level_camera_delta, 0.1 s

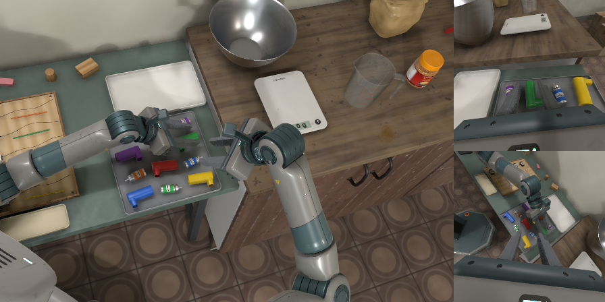R 107 1004 527, -44 83 35, 40 -16 90, 44. L 72 1236 699, 69 64 33, 42 1 -91, 45. Camera 1274, 13 88 46, 99 -14 0

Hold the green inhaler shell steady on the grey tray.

R500500500 L504512502500500500500
